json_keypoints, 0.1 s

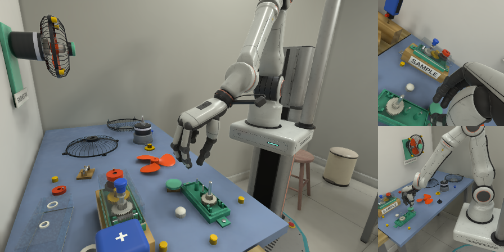R 575 18 907, 10 -4 -99, 92 -37 11, 21, tips 21 45 177, 34 87 178, 9 87 178, -14 57 94, -30 55 85. Base. Camera 975 368 1176, -70 -66 -29, -69 72 4
{"arm": {"points": [562.9, 22.7, 1026.7, 555.9, 25.2, 905.3, 593.3, 10.0, 909.6], "thumb": [20.9, 45.5, 176.6], "index": [34.0, 87.3, 178.0], "middle": [8.6, 87.3, 177.6], "ring": [-14.2, 57.1, 93.5], "little": [-30.3, 55.1, 84.6]}, "base": [0.0, 0.0, 0.000]}

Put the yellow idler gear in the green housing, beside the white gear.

{"arm": {"points": [552.2, -22.9, 1028.1, 543.4, -25.7, 906.7, 579.7, -43.4, 911.3], "thumb": [21.0, 45.4, 176.6], "index": [34.0, 87.4, 178.0], "middle": [8.6, 87.4, 177.6], "ring": [-14.4, 57.5, 93.2], "little": [-30.4, 55.2, 84.8]}}
